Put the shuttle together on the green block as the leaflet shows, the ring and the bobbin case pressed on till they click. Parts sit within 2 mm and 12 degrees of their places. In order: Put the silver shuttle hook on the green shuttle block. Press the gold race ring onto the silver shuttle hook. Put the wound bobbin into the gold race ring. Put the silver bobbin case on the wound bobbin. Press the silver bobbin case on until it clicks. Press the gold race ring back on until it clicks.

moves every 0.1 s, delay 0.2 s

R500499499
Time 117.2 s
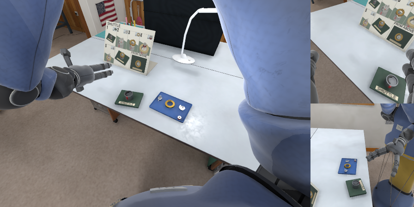C549 R430584366481550584597498523152t500408677i515590678m485590678e495452329

R500499499
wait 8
B499499495
B496498482
B492496465
B489494451
B486492439
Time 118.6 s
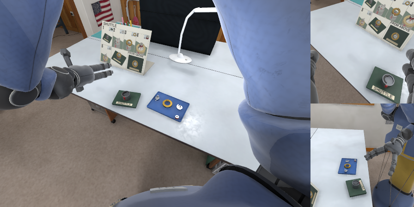C550 R430584365481550584597498523152t500408677i515590678m485590678e495452328

B484491432
B484491431
B485492437
B487494445
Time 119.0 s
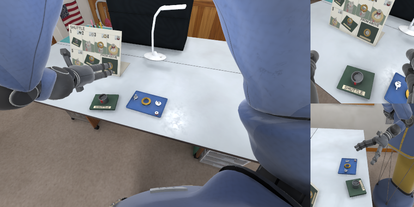C549 R430584366481550584597498523152t500408677i515590678m485590678e494452328

B491495458
B495497475
hold
hold
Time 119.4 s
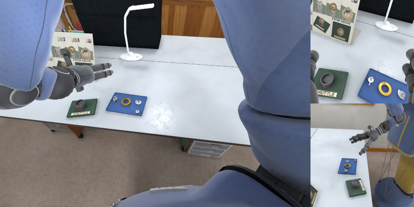C549 R430584366481550584597498523152t500408677i515590678m485590678e494452329

hold
hold
hold
hold
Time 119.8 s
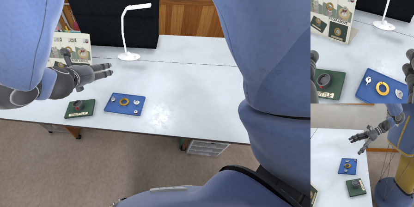C549 R430584366481550584597498523152t500408677i515590678m485590678e495452329

hold
R506506501499497504500t500503500i500497500m500497500e508496501
R513513503498493508500t500512500i500489500m500489500e516493503
R519518503496491510500i500489500m500489500e530504526
R521520504495490509500t500510499i500490499m500490499e544518550
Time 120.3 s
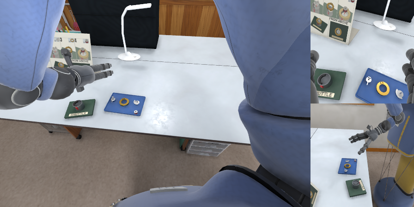C549 R432586366477550583597502526152t500410677i515588678m485588678e498450328

R523523506494491508500t500508499i500490499m500490499e554523558
R523523507494491506500t500507500i500489500m500489500e562527556
R520521504494492504500t500506500i500488500m500488500e568529553
R518519503493493502500t500506500i500488500m500488500e575532550
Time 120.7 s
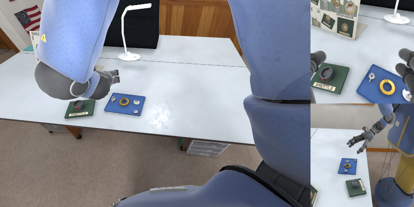C549 R440595368460552575591516537125t500425676i515572678m485572678e517459348

R516518503493493500500t500507500i500488500m500488500e581535545
R516518504493493498500t500508500i500488500m500488500
R517518505492494497500t500508500i500488500m500488500
R518519505490494495500t500509500i500488496m500488496
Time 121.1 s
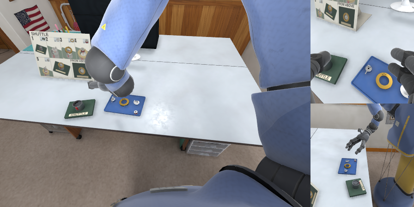C549 R447604370452558566587522544103t500433677i515558678m485558678e545471365

R518521505488493493500t500509500i500488491m500488491
R518521505487493491500t500510500i500487484m500487484
R518520505486494489500t500509500i500488486m500488486e548518504
R518521506485494486500t500511493i500489491m500489491e532509500
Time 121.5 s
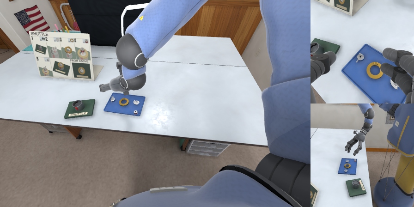C550 R455613373452570553585521548076t500443677i515541672m485541672e572484372

R518520506484494484500t500512488i500490497m500490497e519505499
R518520507483495483500t500512485i500489500m500489500e505502500
R517520507482496481500t500512488i500495500m500495500e490500502
R517520507481497479500t500509493i500495500m500495500
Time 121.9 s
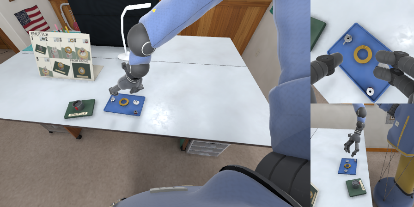C550 R463623375465588533584515552046t500459668i515527660m485527660e579486372

R515518506482497478500t500507498
R511513504485498482500t500506500
R507509503490499487500t500505500
R504504501495500492500t500502500
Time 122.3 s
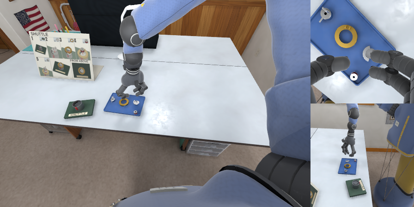C550 R471632377491599507584504554029t500470659i515521660m485521660e569486374

Rt500504499i500497499m500497499
R499499498500500499500t500505500i500499500m500499500
Rt500504499i500498499m500498499
Rt500502500i500501500m500501500
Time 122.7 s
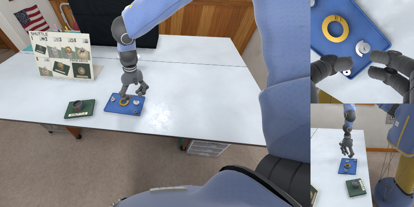C550 R473634378500600500584500554022t500475658i515520660m485520660e564487374

hold
R499498499
R499497498
hold
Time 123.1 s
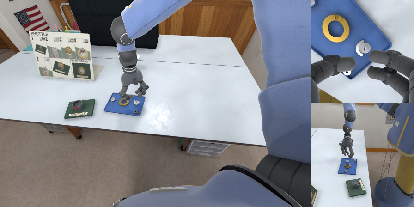C550 R473634378500600500584500554020t500478658i515520660m485520660e564487374

hold
hold
R497508498500499500500
R494517497500498500500
R494525497500497500500e488516508
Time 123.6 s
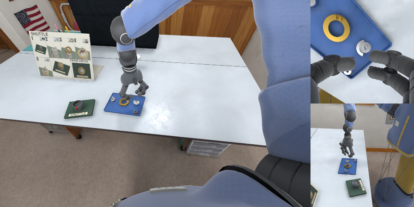C550 R473634378500600500584500554020t500478658i515520660m485520660e563487375

R496526498
R498522498
R499515499
R500507498
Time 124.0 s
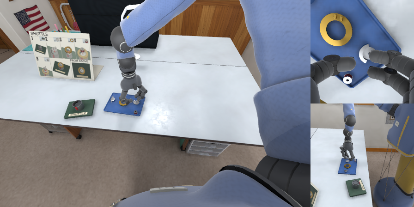C550 R471644377500600499582500557020t500478658i515520660m485520660e559494378

hold
R499498499
hold
hold
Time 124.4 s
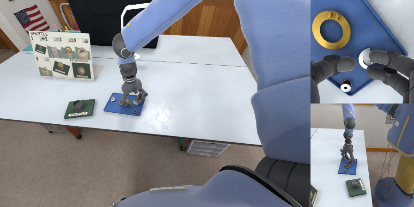C550 R471648376500600500582500557020t500478658i515520660m485520660e558495379

hold
Rt500505500i500496500m500496500
hold
Ri500496500m500496500
Rt500503500i500495500m500495500
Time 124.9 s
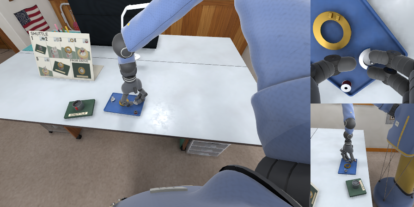C550 R471648377500600500583500557014t500481658i515518660m485518660e558495379

Rt500503500
Rt500503500i500495500m500495500
Rt500504500i500495500m500495500
Rt500504500i500495500m500495500
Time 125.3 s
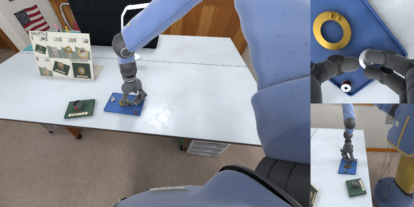C550 R471648377500600500583500557006t500485658i515513660m485513660e558495379

Rt500504500i500495500m500495500
Rt500504500
Rt500500499i500499500m500499500
Rt500502498i500498499m500498499
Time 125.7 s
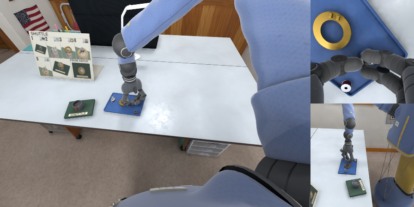C550 R471647377500600500583500557000t500490659i515507660m485507660e558495379

Rt500505497i500496498m500496498
Rt500507497i500495497m500495497
hold
Rt500502498i500498498m500498498
Rt500495500i500505500m500505500
Rt500488501i500513501m500513501
Rt500486503i500515502m500515502
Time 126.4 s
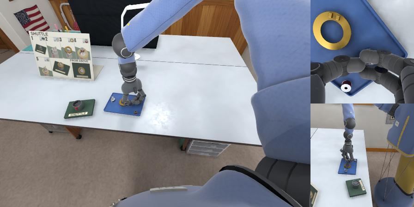C550 R471648377500600500583500557000t500493656i515505658m485505658e558495379

Rt500490502
hold
hold
hold
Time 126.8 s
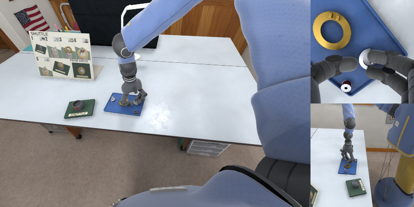C550 R471647377500600500583500557018t500479659i515519660m485519660e558495379

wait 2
R499495499
R499487499
R500481499
R500481499
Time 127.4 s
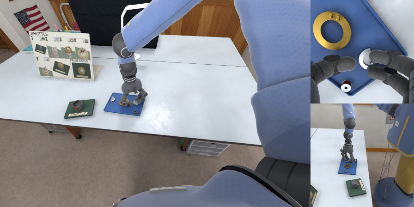C550 R471646377500600500582500557020t500478659i515521660m485521660e559494378

R500487499
hold
R499498499
hold
